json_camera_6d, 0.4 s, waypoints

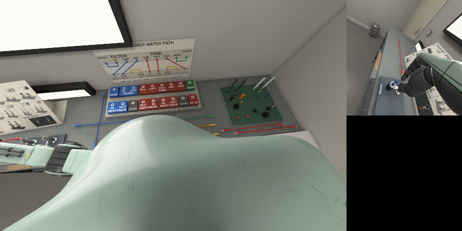R -846 164 572, -8 38 92, -95 -29 4, 1, tips 20 41 148, 22 71 150, 8 53 90, -13 49 80. Base. Camera 1641, 0 -41 -91
{"arm": {"position": [-0.846, 0.164, 0.572], "rotation": [-0.288, 0.876, -0.388, -0.955, -0.295, 0.043], "gripper": 0.001, "thumb": [0.020, 0.041, 0.148], "index": [0.022, 0.071, 0.150], "middle": [0.008, 0.053, 0.090], "ring": [-0.013, 0.049, 0.080]}, "base": [0.000, 0.000, 0.000]}

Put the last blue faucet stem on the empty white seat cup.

{"arm": {"position": [-0.705, 0.099, 0.599], "rotation": [-0.464, 0.809, -0.362, -0.884, -0.451, 0.124], "gripper": 0.007, "thumb": [0.019, 0.037, 0.148], "index": [0.021, 0.075, 0.150], "middle": [0.008, 0.052, 0.090], "ring": [-0.013, 0.049, 0.079]}, "base": [0.000, 0.000, 0.000]}
